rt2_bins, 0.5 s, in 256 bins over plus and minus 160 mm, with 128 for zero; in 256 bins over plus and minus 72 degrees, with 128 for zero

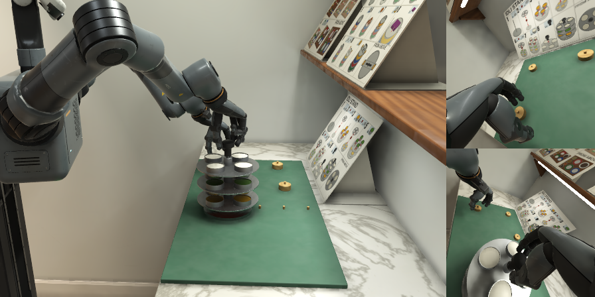R 537 -30 218, -1 0 -100, 83 56 -1, 40, tips 17 18 123, 26 75 124, 6 75 125, -13 40 66. L 556 263 102, 0 0 -100, -87 -50 0, 56, tips 17 -10 124, 27 -82 125, 6 -83 124, -13 -41 66. Base. Camera 344 -1139 561, 15 94 -31, 99 -16 0

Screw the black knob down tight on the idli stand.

0 128 127 128 128 128 199 148 128 128 128 128 128 128 128 128 128 128 128 128 128 128 128 128 128 128 106 128 128 128 128 128 128 128 128 128 128 128 128 128 128 128
